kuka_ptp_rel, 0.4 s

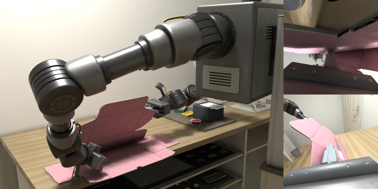R joints 51 24 -94 104 4 -2 -129, 437 117 147, 17 98 -12, 99 -17 0, 0. L joints 59 67 -113 96 2 28 -149, 428 315 17, 28 -81 -51, 96 17 24, 0. Torso joints 796. Base. Camera -383 914 492, 69 -69 -23, -71 -70 -3

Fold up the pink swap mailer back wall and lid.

R: PTP_REL {A1 12.25, A2 -0.86, A3 0.16, A4 -14.18, A5 -12.13, A6 9.28, A7 10.23}
L: PTP_REL {A1 0.04, A2 0.14, A3 -0.01, A4 0.24, A5 -0.02, A6 -0.12, A7 -0.08}
L: GRIP(0.3)
